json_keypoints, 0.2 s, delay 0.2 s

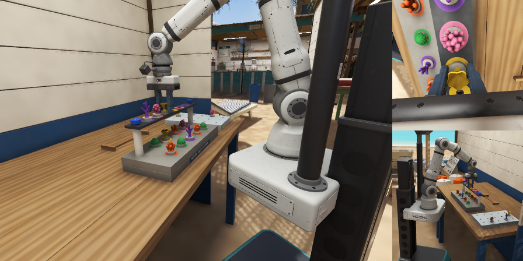R 383 302 167, 0 0 -100, 87 50 0, 31. Base. Camera -263 633 314, 77 -56 -31, -59 -80 -2
{"arm": {"points": [383.2, 301.8, 286.5, 361.1, 289.3, 166.5, 405.4, 314.6, 166.6]}, "base": [0.0, 0.0, 0.000]}

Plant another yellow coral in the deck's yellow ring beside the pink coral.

{"arm": {"points": [383.0, 301.8, 285.4, 355.9, 286.3, 165.3, 410.5, 317.5, 165.4]}, "base": [-0.2, 0.0, 0.000]}
